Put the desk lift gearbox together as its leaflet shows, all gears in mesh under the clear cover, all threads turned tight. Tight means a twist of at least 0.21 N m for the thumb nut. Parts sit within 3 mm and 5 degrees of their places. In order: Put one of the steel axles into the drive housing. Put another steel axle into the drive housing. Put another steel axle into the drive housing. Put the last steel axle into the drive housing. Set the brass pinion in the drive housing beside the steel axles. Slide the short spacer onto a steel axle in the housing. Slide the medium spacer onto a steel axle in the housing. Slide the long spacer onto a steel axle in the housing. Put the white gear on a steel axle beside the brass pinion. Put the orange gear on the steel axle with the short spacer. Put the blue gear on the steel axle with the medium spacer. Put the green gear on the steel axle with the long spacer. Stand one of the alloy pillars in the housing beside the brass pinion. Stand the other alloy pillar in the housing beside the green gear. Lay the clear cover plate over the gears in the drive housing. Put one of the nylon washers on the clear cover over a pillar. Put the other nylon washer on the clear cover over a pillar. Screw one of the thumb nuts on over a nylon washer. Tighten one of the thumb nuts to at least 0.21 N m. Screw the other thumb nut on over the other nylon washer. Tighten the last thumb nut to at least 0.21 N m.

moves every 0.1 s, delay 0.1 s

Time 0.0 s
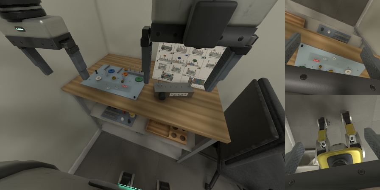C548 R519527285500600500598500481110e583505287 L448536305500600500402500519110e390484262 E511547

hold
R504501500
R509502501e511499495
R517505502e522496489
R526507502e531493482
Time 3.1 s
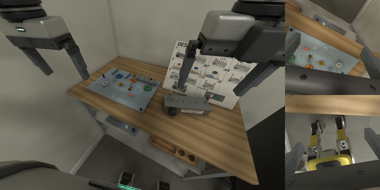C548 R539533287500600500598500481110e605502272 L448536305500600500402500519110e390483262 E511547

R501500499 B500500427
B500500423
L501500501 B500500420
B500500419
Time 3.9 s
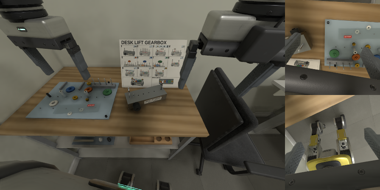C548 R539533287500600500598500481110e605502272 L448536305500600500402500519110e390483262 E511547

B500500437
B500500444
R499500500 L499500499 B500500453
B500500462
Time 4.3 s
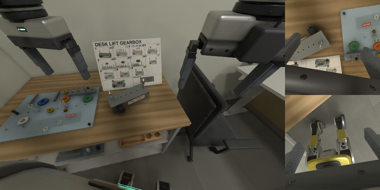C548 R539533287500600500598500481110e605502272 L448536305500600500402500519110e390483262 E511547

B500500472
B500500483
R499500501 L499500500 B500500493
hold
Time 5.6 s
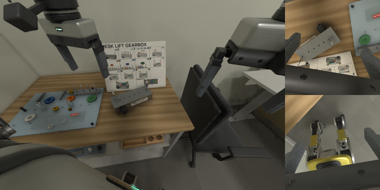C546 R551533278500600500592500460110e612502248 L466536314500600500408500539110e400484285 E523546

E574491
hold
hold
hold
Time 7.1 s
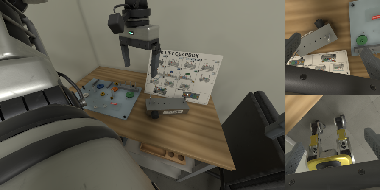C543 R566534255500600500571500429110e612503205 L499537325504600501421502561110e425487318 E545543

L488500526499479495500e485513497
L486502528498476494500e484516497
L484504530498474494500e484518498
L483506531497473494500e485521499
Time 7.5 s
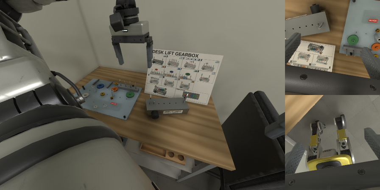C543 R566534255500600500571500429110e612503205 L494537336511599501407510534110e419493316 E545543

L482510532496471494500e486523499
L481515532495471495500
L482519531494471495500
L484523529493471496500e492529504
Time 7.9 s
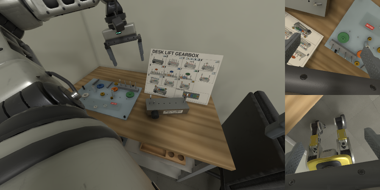C543 R566534255500600500571500429110e612503205 L486541349520598502402520492110e413503316 E545543

L486527527492472497500e496531507
L490530524491473498500e500528508
L494532522491474499500e503527509
L498533520492476501500e506527512
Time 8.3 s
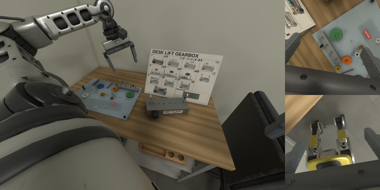C543 R566534255500600500571500429110e612503205 L480553361525597499416521450110e411515318 E545543

L501533518492477503500e510524513
L504533516493479504500e513520513
L506531514494481505500e514518514
Re500499499 L508527513495483506500e516513513
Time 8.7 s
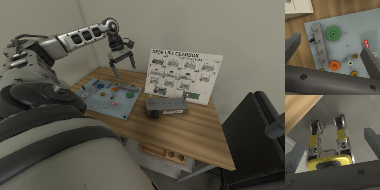C543 R566534255500600500571500429110e612503205 L480567369523597495438511422110e415526324 E545543

L509524513497484506500e516509513
L510521513498484507500e519508514
L510519512499486508500e519505513
L508515511500489508500e517501511
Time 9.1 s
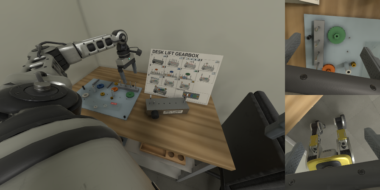C543 R566534255500600500571500429110e612503205 L484577375516599494458501409110e423531329 E545543

L507510510501490507500e515499509
L506507509502491506500e512498507
L504505508503493505500
L503503507502494505500
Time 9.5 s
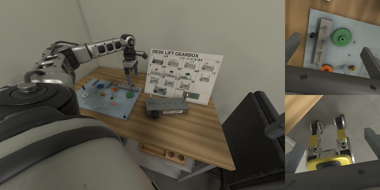C543 R566534255500600500571500429110e612503205 L487582379506600497473498404110e430531334 E545543

L502503506502495504500
L502502504501497502500e505496503
L501501502501499501500e502496501
hold
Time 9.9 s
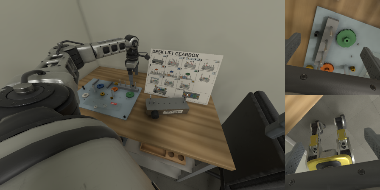C543 R566534255500600500571500429110e612503205 L488584382500600499481499402110e433530335 E545543

hold
L500501500500500500460
L501507501500500500460
L503515501500500500460
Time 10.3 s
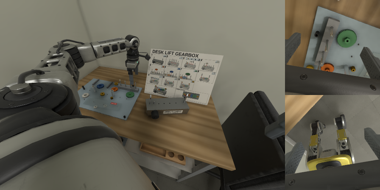C543 R566534255500600500571500429110e612503205 L488584382500600500481500402099e433530335 E545543

L503521501500500500460
L502523501500500500460
L501520500
L501516500
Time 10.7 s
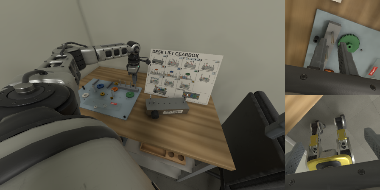C543 R566534255500600500571500429110e612503205 L489592382500600500481500402023e434532336 E545543

L500509500
hold
hold
L500500500500500500477
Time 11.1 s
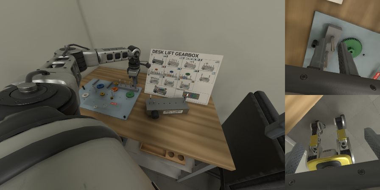C543 R566534255500600500571500429110e612503205 L489596382500600500481500402023e435533336 E545543

hold
hold
hold
hold
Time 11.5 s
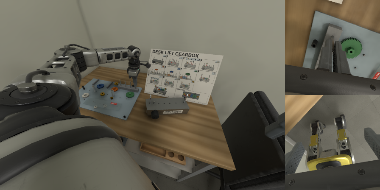C543 R566534255500600500571500429110e612503205 L489596382500600500481500402005e435533336 E545543

hold
L500493500
L500486500
L500479500
L501474499
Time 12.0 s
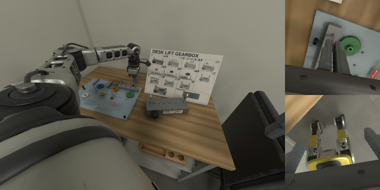C543 R566534255500600500571500429110e612503205 L489592382500600500481500402005e435532336 E545543

L502465498
L505459495
L513461485500497500500
L520468476500495500500
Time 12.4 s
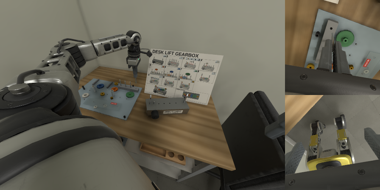C543 R566534255500600500571500429110e612503205 L491577381500600500481500402005e434529336 E545543

L522477474500495500500
L520485477499496500500
L516491481499496500500
L515493482500497500500
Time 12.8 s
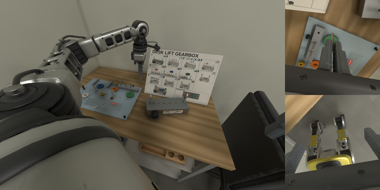C543 R566534255500600500571500429110e612503205 L500568370500600500488500401005e437528337 E545543

L519491477500496500500
L525490470500494500500
L531490465500493500500e519495507
Re500499500 L533492462499493500500e523494507
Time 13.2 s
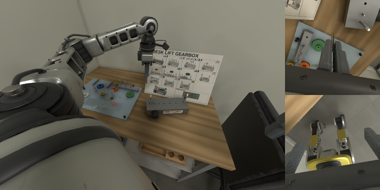C543 R566534255500600500571500429110e612503205 L509564359500600501496501400005e441527339 E545543

L533496461499493500500
L531502462500493500500
L524512471
L516523481
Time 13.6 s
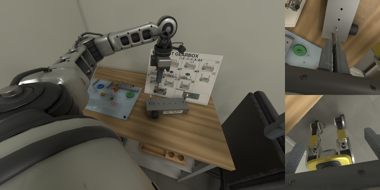C543 R566535255500600500571500429110e612503205 L523564343500600501506501400005e452526341 E545543

L508530491
L502530498
L500526500
L500519500
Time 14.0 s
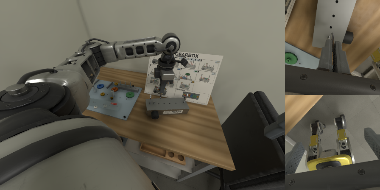C543 R566535255500600500571500429110e612503205 L526576340500600500506500400005e455530342 E545543

L500511500
hold
hold
hold
L499504501
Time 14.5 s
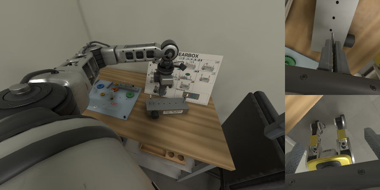C543 R566535255500600500571500429110e612503205 L526580340500600500506500400005e454532341 E545543

L499508502
L499510503
L499509503
L500508502
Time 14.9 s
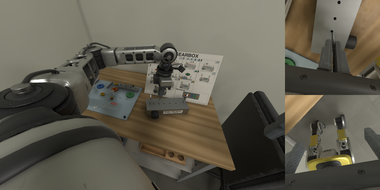C543 R566535255500600500571500429110e612503205 L526583341500600500506500400005e454533341 E545543

L500508501
L500507500
L500506500
L500507500
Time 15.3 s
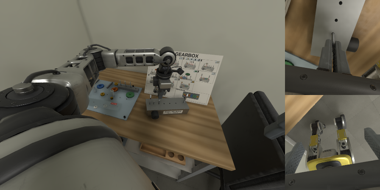C543 R566535255500600500571500429110e612503205 L526586341500600500506500400005e453535341 E545543

L500508500
L500508500
L500507500
L500504500
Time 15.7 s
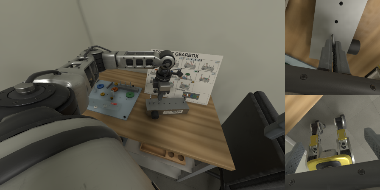C543 R566535255500600500571500429110e612503205 L526590341500600500506500400005e453536341 E545543

hold
L500501500
hold
L500501500500499500518
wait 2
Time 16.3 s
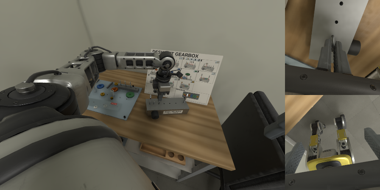C543 R566535255500600500571500429110e612503205 L525590341500600500506500400021e453536341 E545543

hold
hold
hold
L500492500
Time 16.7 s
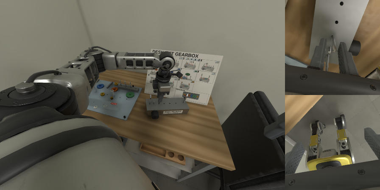C543 R566535255500600500571500429110e612503205 L525590341500600500507500400023e453536341 E545543

L500483500
L499473501
L496470504
L488475512
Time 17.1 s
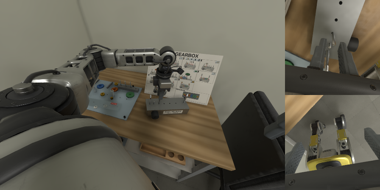C543 R566535255500600500571500429110e612503205 L525584341500600500507500400023e453534341 E545543

L478484522
L469492530
L465498535
L463501536
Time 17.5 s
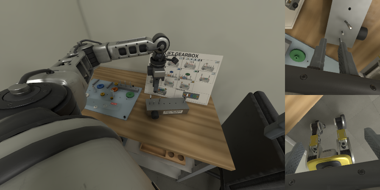C543 R566535255500600500571500429110e612503205 L517576349500600500507500400023e446531340 E545543

L463502536500501500500
L462502537
L462502537
L463504536
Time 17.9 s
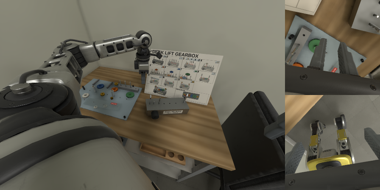C543 R566535255500600500571500429110e612503205 L501576365500600500506500400023e435530336 E545543

L465506535
L467510532
L471514528
L481517518
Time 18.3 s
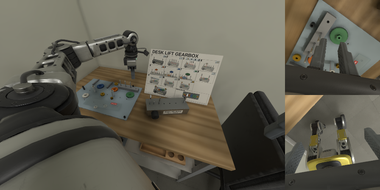C543 R566535255500600500571500429110e612503205 L485579380500600500506500400023e430530334 E545543

L491516509
L497510503
hold
hold
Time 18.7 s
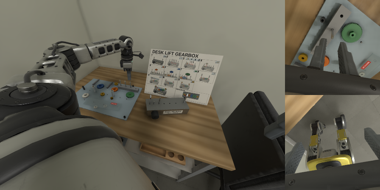C543 R566535255500600500571500429110e612503205 L480585385500600500506500400023e429531333 E545543

hold
L501506501e501499501
L501514501e501498501
L501519500e502502501
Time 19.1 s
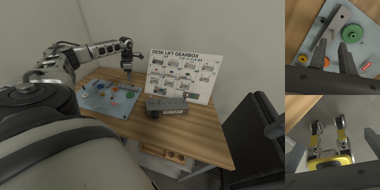C543 R566534255500600500571500429110e612503205 L480587385500600500506500400023e429531334 E545543

L500520499
L500518499
L500514500
L500508500
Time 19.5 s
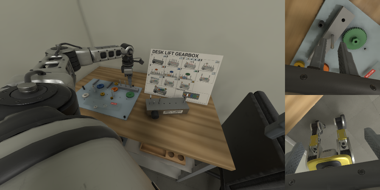C543 R566534255500600500571500429110e612503205 L480595385500600500506500400023e430532334 E545543

hold
hold
L500500500500500500478
hold
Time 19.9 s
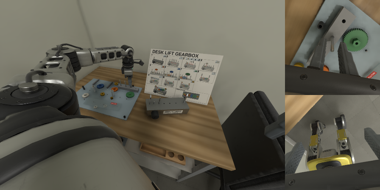C543 R566534255500600500571500429110e612503205 L480596385500600500506500400022e430532334 E545543

hold
hold
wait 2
L500493500
L500485500
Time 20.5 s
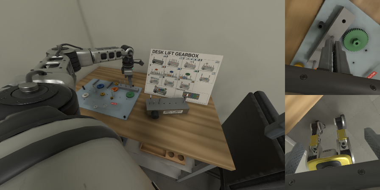C543 R566534255500600500571500429110e612503205 L480596385500600500506500400005e430532334 E545543

L500478500
L501472500
L503464498
L507459494
